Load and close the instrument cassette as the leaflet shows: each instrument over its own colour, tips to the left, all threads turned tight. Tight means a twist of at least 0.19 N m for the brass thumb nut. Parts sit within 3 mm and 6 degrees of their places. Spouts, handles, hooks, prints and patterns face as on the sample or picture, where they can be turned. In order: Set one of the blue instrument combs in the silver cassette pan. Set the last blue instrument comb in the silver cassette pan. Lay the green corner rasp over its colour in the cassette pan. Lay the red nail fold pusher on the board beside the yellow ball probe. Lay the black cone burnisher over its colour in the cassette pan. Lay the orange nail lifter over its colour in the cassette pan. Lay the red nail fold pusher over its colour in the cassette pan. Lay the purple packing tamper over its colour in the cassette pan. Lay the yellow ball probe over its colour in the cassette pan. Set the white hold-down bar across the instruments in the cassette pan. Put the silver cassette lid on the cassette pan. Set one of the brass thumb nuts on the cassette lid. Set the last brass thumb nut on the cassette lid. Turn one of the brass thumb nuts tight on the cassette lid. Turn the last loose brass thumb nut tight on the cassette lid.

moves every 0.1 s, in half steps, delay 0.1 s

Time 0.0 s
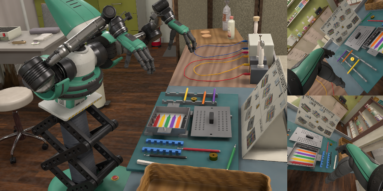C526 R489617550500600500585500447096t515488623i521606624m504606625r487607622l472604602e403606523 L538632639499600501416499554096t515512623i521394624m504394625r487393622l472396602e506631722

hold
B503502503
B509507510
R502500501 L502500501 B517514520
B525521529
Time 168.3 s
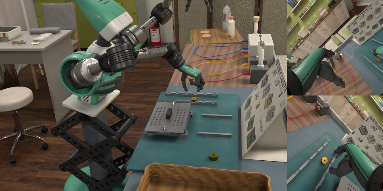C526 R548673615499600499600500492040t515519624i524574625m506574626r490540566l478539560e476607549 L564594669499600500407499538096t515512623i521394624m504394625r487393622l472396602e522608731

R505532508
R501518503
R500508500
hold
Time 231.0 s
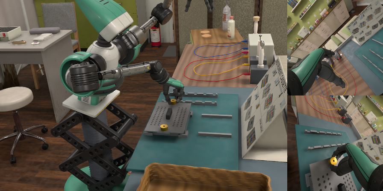C526 R523677594501600499590500544021t515528624i524565625m506563625r490541557l478541552e443614524 L564594669499600500407499538096t515512623i521394624m504394625r487393622l472396602e522608730

R500498500500604500500r499501499l500501499
R500498500500610500500
R500498500500612500500e586458563
R500498500500614500500
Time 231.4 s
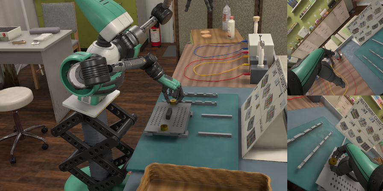C526 R523677594500600500597500474021t515527624i524565626m506563625r490542556l478542551e452610529 L564594669499600500407499538096t515512623i521394624m504394625r487393622l472396602e522608730

R500498500498614499500t501513497i499493498m500496498e590468581
R500498500500614500500t500502500i500499500m500499500
R500498500499580502500t501500500i500501500m500501500
R500498500499500502500t501500500i500502500m500502500e501498503
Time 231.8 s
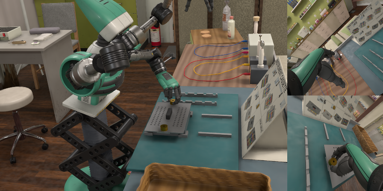C526 R523677594500600500552500414024t513525624i524565626m506563625r490542556l478542551e469605543 L564594669499600500407499538096t515512623i521394624m504394625r487393622l472396602e522608730

R502500501499426502500t501499500i500503500m500502500e452500455
R501498498500388500500i500504500m500503500
R499500497500382500500t500496499i500506500m500506500r500499502l501498502
R498502499500382500500t500496499m500506500r500499503l500499503e404542423
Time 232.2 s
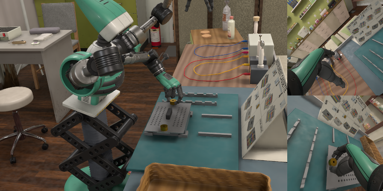C526 R523676594500600499585499448029t515523625i524569626m506566625r490542556l478542551e464606538 L564594669499600500407499538096t515512623i521394624m504394625r487393622l472396602e522608730

R500502500501384503500t500497500r500499507l500499503
R502498501502390501500t500500501r500499506l501499505
R502498501502398501500l501499503e446538466
R500500500503402499500r500500502l500500503
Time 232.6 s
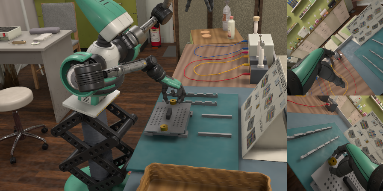C526 R523677594500600499598500522037t515520624i524572626m506572625r490540563l478540556e447614525 L564594669499600500407499538096t515512623i521394624m504394625r487393622l472396602e522608730

R502500501503406499500t500501500m501501500r500500502l500500502
R502500501503406499500r500500502e510550491
R504498501502402501500r500500502e535566498
R502500501502396501500l501500501
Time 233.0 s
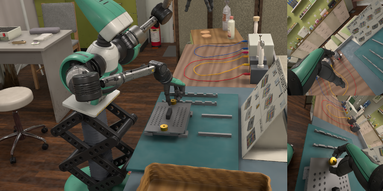C526 R523676595501600499564500577036t515521625i524572626m507572625r490540565l478540558e444621522 L564594669499600500407499538096t515512623i521394624m504394625r487393622l472396602e522608730

R499498502502388501500
R499500504502384501500l500499501
R499500504500382500500l500499501e590518545
R499500502500382500500
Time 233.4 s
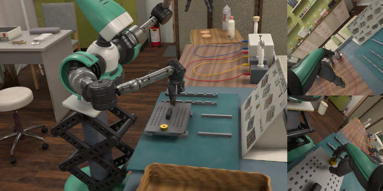C526 R523676595501600501492499600036t515521625i524572626m507573625r490540566l479539559e457632525 L564594669499600500407499538096t515512623i521394624m504394625r487393622l472396602e522608730

R499500502500382500500e590496564
R499500502498382499500t500504500i500496500m500497500e585486571
R500500500496382499500t500506500i500494500m500495500
R498500499497392501500t500506500i500494500e558484563
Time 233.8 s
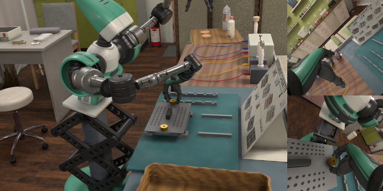C526 R523676595501600502422500563032t515523625i524570626m507571625r490540566l478539560e473632537 L564594669499600501407499538096t515512623i521394624m504394625r487393622l472396602e522608730

R498500499497432501500t500505500i500494500m500495500
Rt500501500i500494500m500495501
R501500498496496499500i500499499m500495500
Rt500500499i499499499m500497500
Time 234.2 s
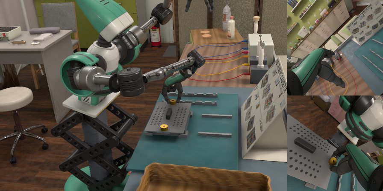C526 R523676595500600502404499527025t515525625i524565626m507565626r490540566l478539560e481630545 L564594669499600500407499538096t515512623i521394624m504394625r487393622l472396602e522608730

Rt501512497i499493498m499497498r500500499l500500499
R501500498500528500500t501518495i498489498m499494497r500500497l501500497
R501500498500570500500t501519495m499493496e467496463
R501500498501602498500i498489497m500493497r500500497l501501497
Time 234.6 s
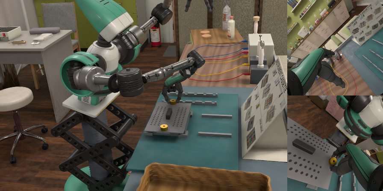C526 R523676595500600501408500538022t515527624i524565626m506564625r490540564l479539558e481630545 L564594669499600500407499538096t515512623i521394624m504394625r487393622l472396602e522608730

R501500498501614498500t502518495i498488496m500492497r500500497l501501497
R501500498500618500500t502520494i498487496m500491497e418498432
R503500499500620500500t503522493i498486496m500490496r500500497l500500498
R501500496501620498500t503524493l500500498e407484445
